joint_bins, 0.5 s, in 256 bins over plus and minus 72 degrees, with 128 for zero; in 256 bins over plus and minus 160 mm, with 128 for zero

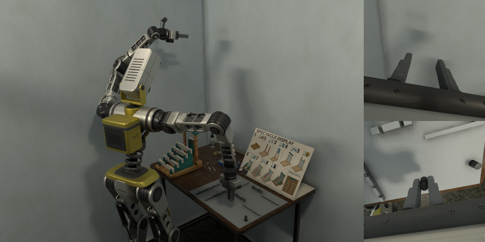R joints 36 107 -97 114 75 -30 37, 149 -497 75, 0 0 -100, -39 -92 0, 15. L joints 135 12 -74 61 -105 64 37, 539 -8 848, 90 -39 -17, -39 -92 0, 48. Torso joints 456. Base. Camera -1162 -1115 1018, 78 53 -33, 54 -84 -6

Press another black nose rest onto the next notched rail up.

135 113 142 152 104 95 173 0 128 128 128 128 128 128 128 112 128 128 128 128
